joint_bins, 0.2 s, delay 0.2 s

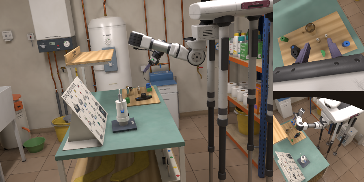R joints -2 110 93 129 111 96 -122, 554 -343 184, 65 -6 -75, -10 -100 0, 50. Torso joints 674. Base. Camera 483 1548 572, 8 -96 -28, -99 -5 -10

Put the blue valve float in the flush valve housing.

139 122 142 123 153 111 140 115 128 128 128 128
